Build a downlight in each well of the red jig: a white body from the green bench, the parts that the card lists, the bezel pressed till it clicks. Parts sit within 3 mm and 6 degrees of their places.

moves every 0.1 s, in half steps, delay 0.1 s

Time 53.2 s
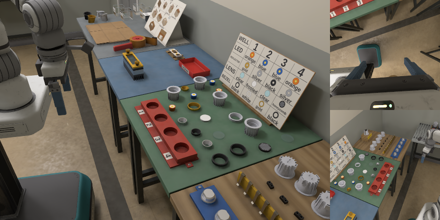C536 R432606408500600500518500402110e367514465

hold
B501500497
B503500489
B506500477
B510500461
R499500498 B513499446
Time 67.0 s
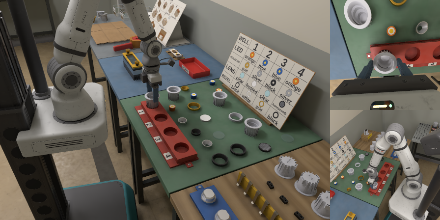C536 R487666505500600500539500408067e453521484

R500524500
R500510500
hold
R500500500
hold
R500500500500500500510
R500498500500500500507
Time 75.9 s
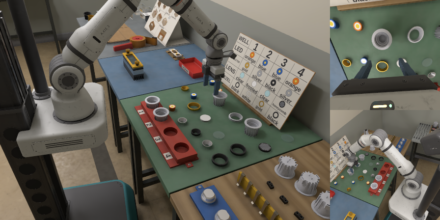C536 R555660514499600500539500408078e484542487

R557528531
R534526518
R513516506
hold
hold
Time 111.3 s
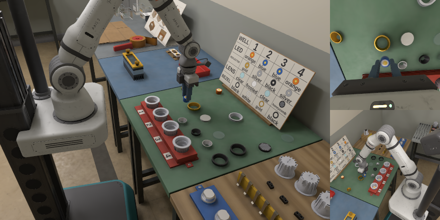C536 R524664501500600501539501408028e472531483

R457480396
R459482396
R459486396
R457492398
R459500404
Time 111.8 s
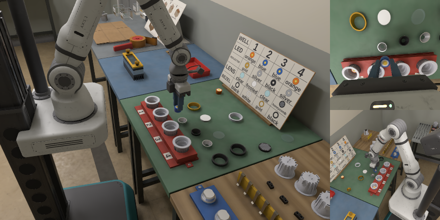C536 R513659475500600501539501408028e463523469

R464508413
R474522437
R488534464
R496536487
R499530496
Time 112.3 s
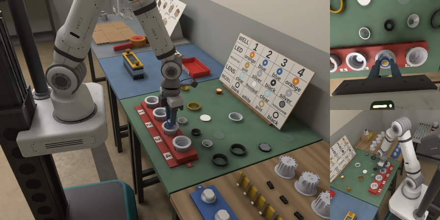C536 R507664459500600501539501408028e462523461

R500516500
R501506502
hold
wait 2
R500500500500500500510
R500500500500500500507
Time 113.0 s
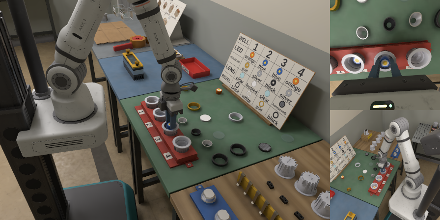C536 R507667459500600500540500408028e466525460

hold
hold
hold
hold
hold
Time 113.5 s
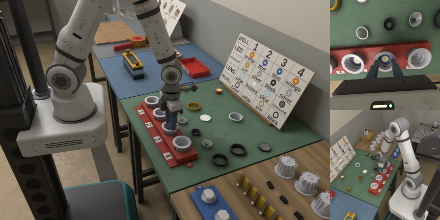C536 R507667459500600500540500408035e466525460

hold
R507488508500500500505
R516476522
R535472547
R550476567
R562484583
R565490588
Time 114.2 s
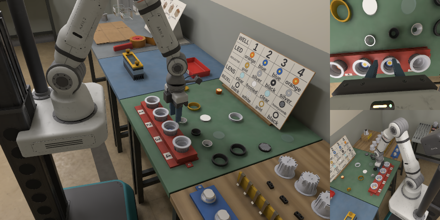C536 R513663468500600500540500408040e465524465

R567494591
R569498591
R569500591
R568502589
R567504591
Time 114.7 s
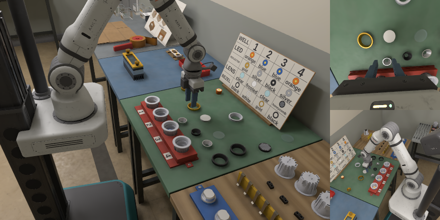C536 R530661490500600500540500408040e473530476

R567506591
R569508591
R568510589
R566512590
R566514590
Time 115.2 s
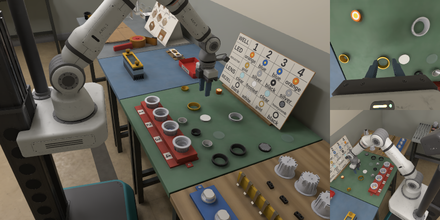C536 R547663513500600500540500408040e483542488

R568516589
R565520588
R561526581
R553530571
R538530550
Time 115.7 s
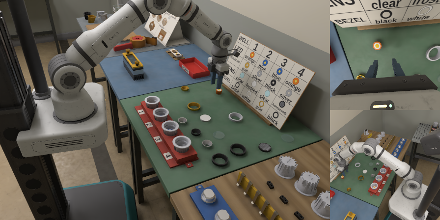C536 R564668536499600500540500408040e493560500

R523526530
R508516512
hold
hold
hold
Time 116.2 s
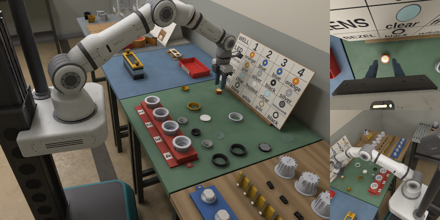C536 R569674543500600500540500408040e497570505

hold
R500510500
R500522500
R500530500
R500524500500500500484
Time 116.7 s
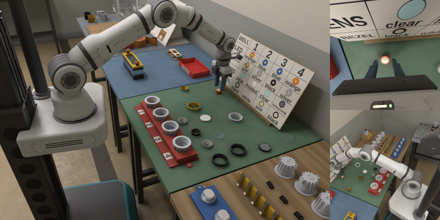C536 R569676543500600500540500408040e498571505

R500514500
hold
R500502500
hold
hold
R500502500500500500495
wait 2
R494488489
R487476475
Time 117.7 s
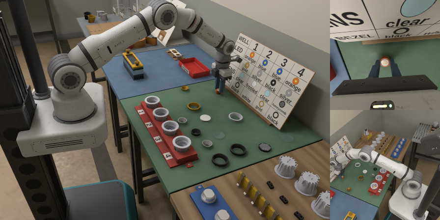C536 R569679543500600500540500408028e498573505

R474462448
R462460424
R454462408
R452468402
R449472399
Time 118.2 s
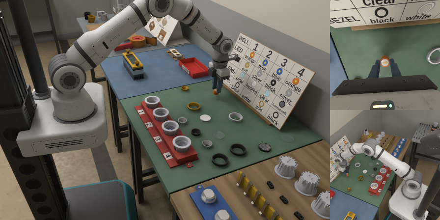C536 R562671529500600501540500408028e493558497

R450474396
R448476397
R448478397
R448480397
R450482396
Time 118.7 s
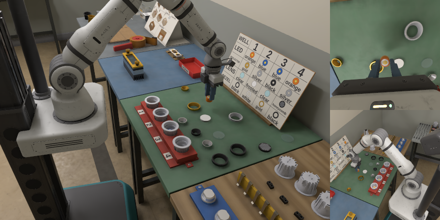C536 R550665503500600501540500408028e485542483

R450484396
R448486397
R448486395
R448488395
R450490395
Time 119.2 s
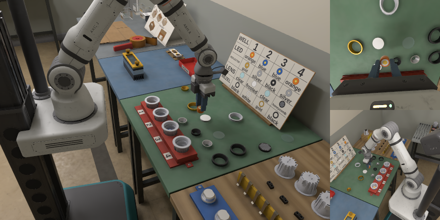C536 R537661477500600501540501408028e476532469

R448492395
R448494395
R448498397498500501500
R452504400
R457512411
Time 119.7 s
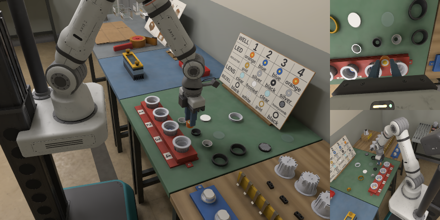C536 R524659450500600501539501408028e468526456

R470522436
R483530463
R493534485
R498530494
R500518500
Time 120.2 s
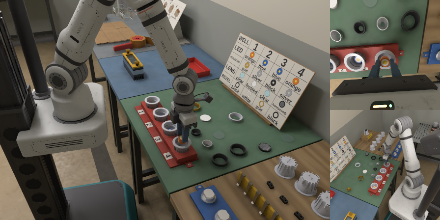C536 R517665436500600500540500408028e468527448

R500506500
hold
hold
hold
R500500500500500500510
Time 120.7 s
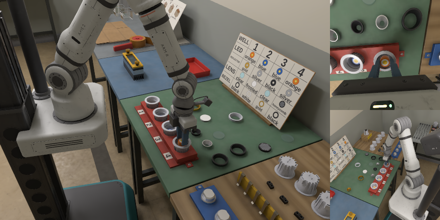C536 R517667436500600500540500408028e470529448

R500500500500500500507
hold
hold
hold
hold
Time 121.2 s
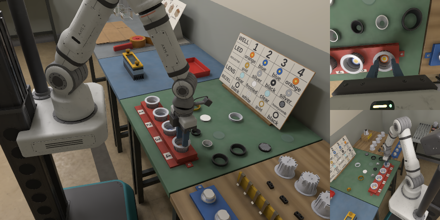C536 R517667436500600500540500408035e470529448

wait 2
R502488512500500500513
R503478528
R505474559
R507480584
R509486602
R509490609
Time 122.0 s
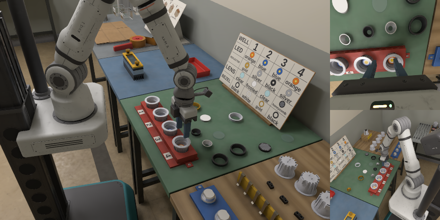C536 R518663449500600500540500408048e467526457

R511494613
R512498612
R511500613
R511502613
R511504613
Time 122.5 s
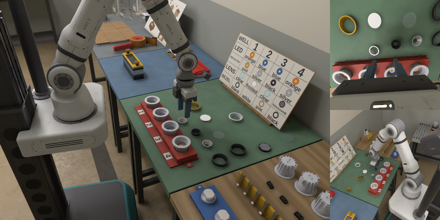C536 R520662474500600499539499408048e468526468

R511506613
R512506612
R511508613
R511510613
R511512613
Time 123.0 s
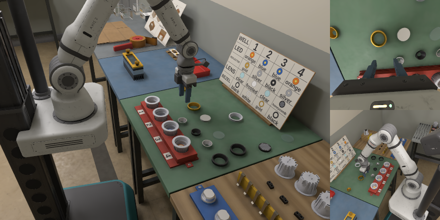C536 R523663503500600499540499408048e470530483

R510514611
R512516610
R512518610
R511520608
R509524602
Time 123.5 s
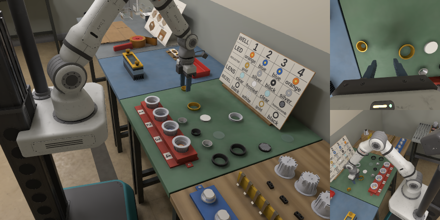C536 R526667531500600499539499408048e474538498

R507528590502500499500
R505530564
R503526535
R503516514
hold
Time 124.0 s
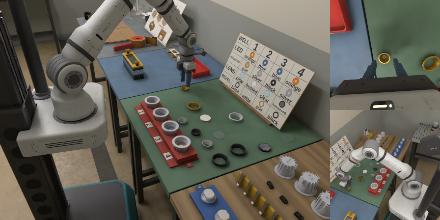C536 R527674550500600499539500408048e477548510

hold
hold
hold
R500512500
R499524498
R499528498
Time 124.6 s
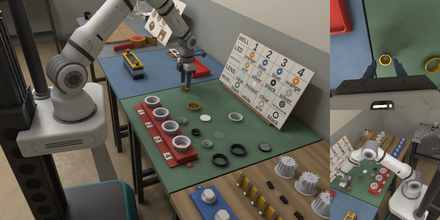C536 R527676551500600500539500408048e477549511

R500524500500500500485
R500514500
hold
hold
hold
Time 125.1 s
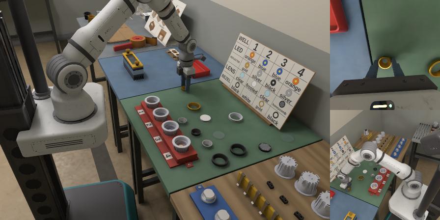C536 R527680551500600500539500408038e479552512

R498502501500500500495
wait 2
R496486495
R489468487
R470454466
R450450445
R438452428
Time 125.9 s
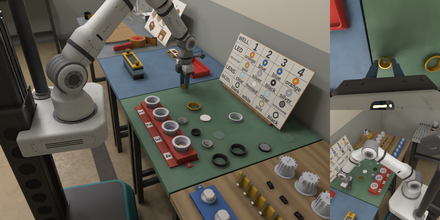C536 R525675548500600500539500408038e476547509

R431456420
R428464417
R425468416
R425474416
R424478414
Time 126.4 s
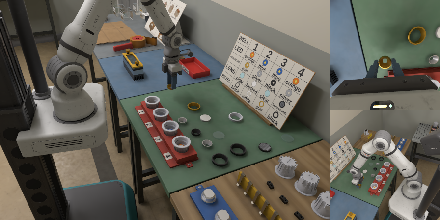C536 R507665528500600500539500408038e463530496

R427484415
R430492418
R442506435
R459520455
R480528477
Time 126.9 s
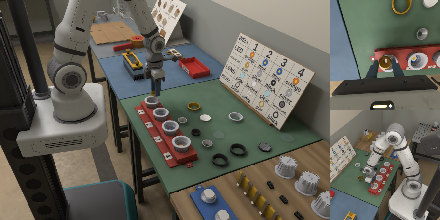C536 R490662508500600500539500408038e452521484

R493528492
R499518498
hold
hold
hold
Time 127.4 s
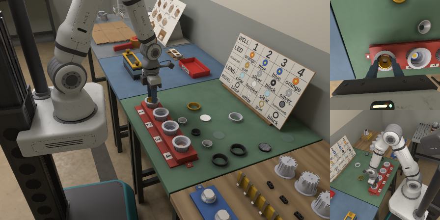C536 R487667504500600500539500408038e456523486

R501498502500500500510
R500498500500500500506
R500500500
hold
hold
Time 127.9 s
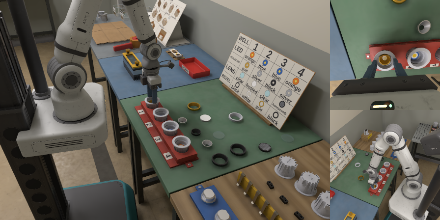C536 R487667505500600500539500408044e455522486

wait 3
R509486495500500500505
R521474487
R545468470
R565470455
R583480445
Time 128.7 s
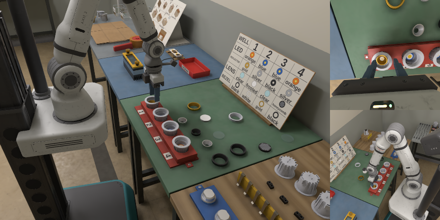C536 R491663502500600500540500408049e454521482

R589490438
R589510438
R586526442
R569548454
R552562466
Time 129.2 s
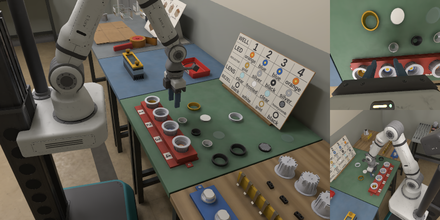C536 R513663487500600501539501408049e465525475

R528560482
R512544492
R501522497
hold
hold
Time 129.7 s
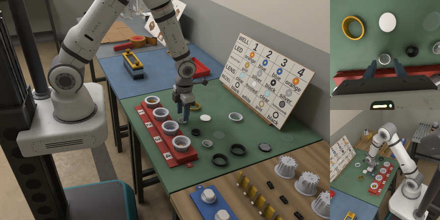C536 R520675483500600500539500408049e478533474

hold
hold
R501512502
R499524503
R499528503
R500522500500500500484
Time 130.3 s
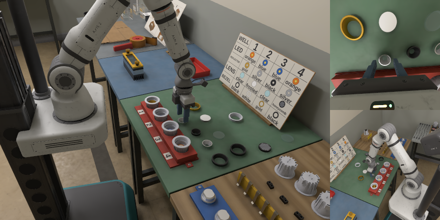C536 R520677483500600500539500408049e479535474

R500514500
R500508500
hold
hold
hold
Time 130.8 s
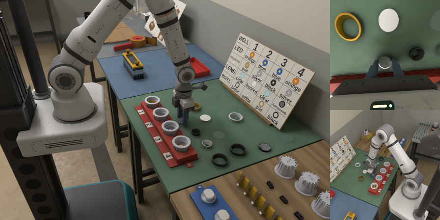C536 R520680483500600500539500408037e482537475

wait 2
R499484498
R497466499
R491440499
R478426499
R459424497
R437434496
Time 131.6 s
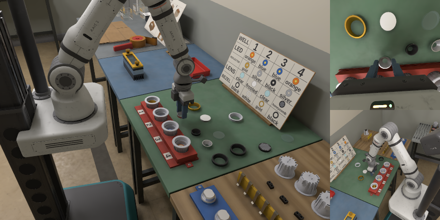C536 R518670483500600500539500408037e473530473

R420460495
R412486496
R427512497
R453526499
R478530499
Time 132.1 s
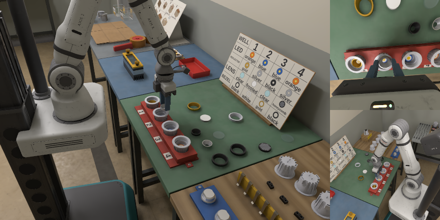C536 R500662482500600500539500408037e457521472

R494526500
R500514500
hold
R500500500
hold
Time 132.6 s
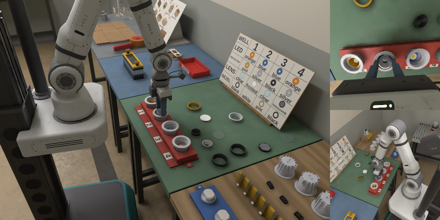C536 R497667481500600500539500408037e461523473

R500500500500500500510
R500500500500500500506
hold
hold
hold
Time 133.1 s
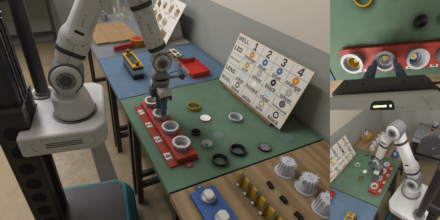C536 R497667481500600500539500408043e461523473

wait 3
R509488495500500500505
R521478489
R547474476
R566478465
R585488457
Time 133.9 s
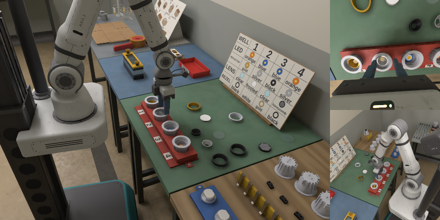C536 R502664479500600500539500408048e460522471

R592498454
R594512453
R590524455
R578540461
R559550469
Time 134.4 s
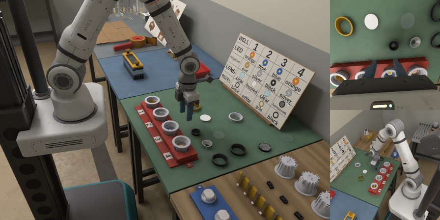C536 R524665468500600501539501408048e472529465

R536550482
R516538492
R504520499
hold
hold
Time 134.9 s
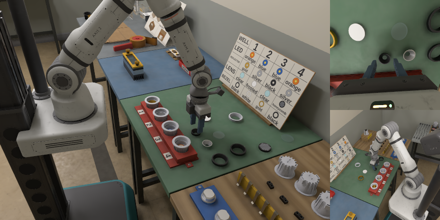C536 R533675464500600500539500408048e483537463

hold
hold
R500512500
R501524502
R501528502
R501524502500500500484
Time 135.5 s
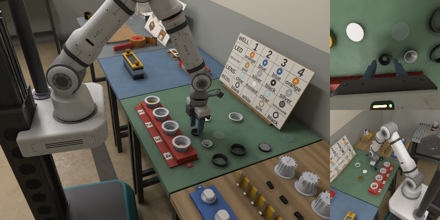C536 R533678464500600500539500408048e485538463

R500514500
hold
R500500500
hold
hold
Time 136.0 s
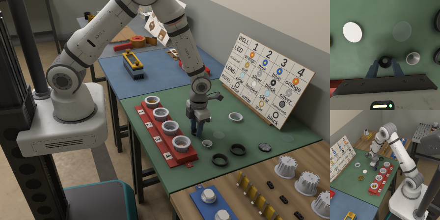C536 R533681464500600500539500408038e487541463

R500500500
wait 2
R499484498
R496464499
R484440497
R468424494
R446424489
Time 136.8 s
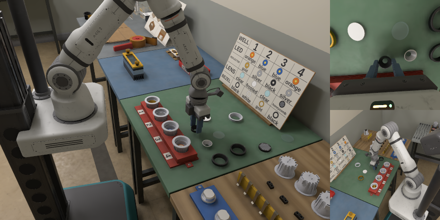C536 R532674464500600500539500408038e482536463

R425436485
R409462482
R408486483
R425510485
R450524489
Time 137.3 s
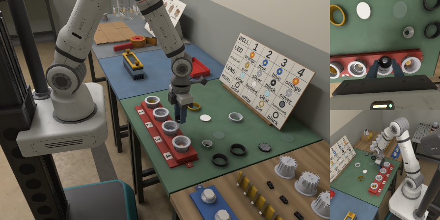C536 R513661460500600500539500408038e464523461

R475530496
R491528499
R500516500
hold
R500500500
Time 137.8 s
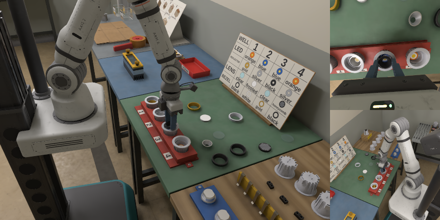C536 R507667459500600500539500408038e465525460

hold
R500500500500500500510
R500500500500500500506
hold
hold
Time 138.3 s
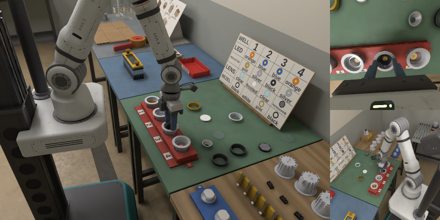C536 R507667459500600500539500408048e466525460

hold
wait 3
R508488497500500500505
R519476494
R543474483
R566480476
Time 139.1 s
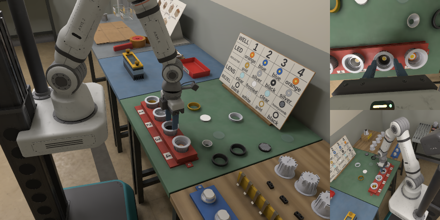C536 R508665458500600500539500408049e464524460

R585494469
R592506467
R592518467
R590528467
R578538474
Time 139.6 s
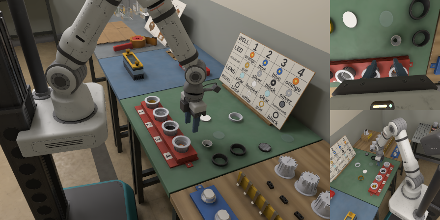C536 R529664451500600500539501408049e474530456

R563544479
R537540485
R518532492
R506518498
hold
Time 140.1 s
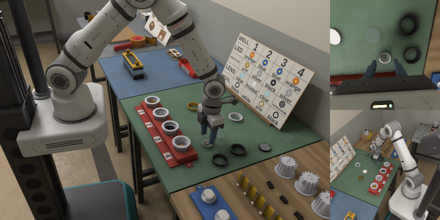C536 R542674446499600500539501408049e486541453

hold
hold
hold
R501512502
R501522502
R501528502
